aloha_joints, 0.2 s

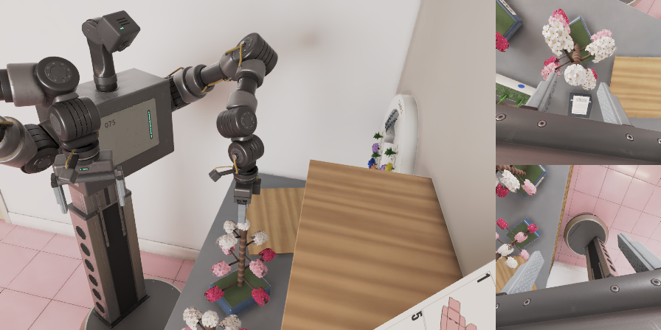R joints 154 41 -118 130 -74 47 -149, 363 -283 540, 0 0 -100, -60 -80 0, 110. L joints 124 5 -127 101 -51 28 -146, 513 79 364, 0 0 -100, -50 86 0, 59. Torso joints 831. Base. Camera 1014 -626 1086, -48 69 -54, 80 60 5
[2.170, 0.087, -2.215, 1.754, -0.898, 0.486, -2.546, 0.54, 2.693, 0.721, -2.056, 2.269, -1.297, 0.813, -2.608, 1.00, 0.831, 0.000, 0.000, 0.000]

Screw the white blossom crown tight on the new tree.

[2.231, 0.155, -2.173, 1.919, -0.907, 0.459, -2.464, 0.54, 2.694, 0.719, -2.054, 2.269, -1.296, 0.815, -2.606, 1.00, 0.830, 0.000, 0.000, 0.000]
